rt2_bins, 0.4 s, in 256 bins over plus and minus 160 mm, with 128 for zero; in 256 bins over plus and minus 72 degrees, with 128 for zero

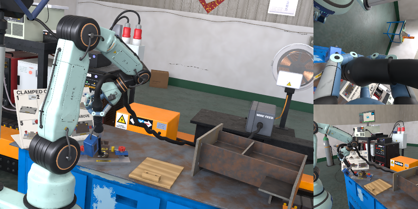R 267 64 1232, -42 63 -66, 16 76 63, 0, tips 0 -10 132, 4 2 131, -7 0 131. Base. Camera -810 -604 1624, 91 32 -26, 36 -92 13

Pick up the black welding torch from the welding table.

0 130 131 132 130 137 127 255 128 119 134 139 135 137 116 134 138 128 128 128
